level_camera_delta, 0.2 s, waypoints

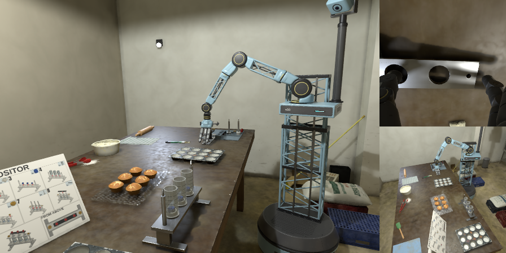R 137 536 2063, 0 100 -1, -35 -1 -94, 152, tips 0 -90 175, 30 122 159, 0 88 178, -30 124 157. Base. Camera 566, -1 20 98, 100 3 0

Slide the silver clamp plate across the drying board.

R500509500500500500500t500500500i500503497m500499500 B500500500
